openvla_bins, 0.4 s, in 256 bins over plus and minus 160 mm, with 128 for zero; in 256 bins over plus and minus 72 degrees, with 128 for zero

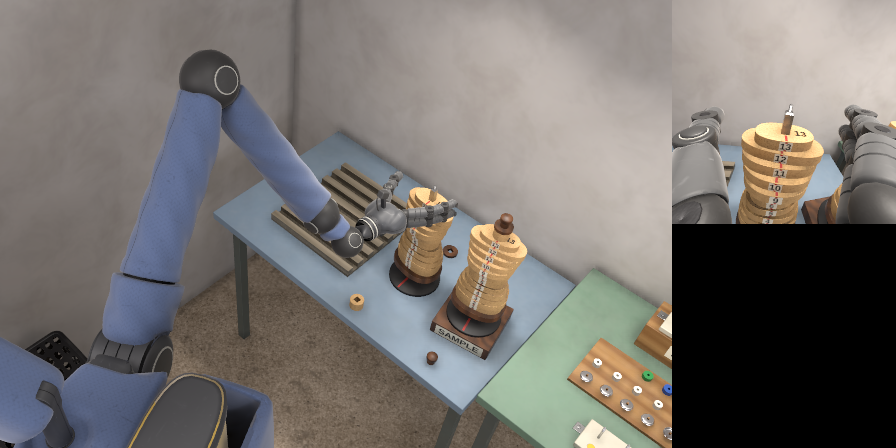R 221 -78 1858, 74 -46 50, 68 48 -56, 152, tips 0 -92 177, 15 91 178, -15 90 179. Base. Camera 1645, 7 -68 -73

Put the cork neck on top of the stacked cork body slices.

130 105 103 128 128 128 255 128 128 128 128 128 128 128 128 128 128 128 128
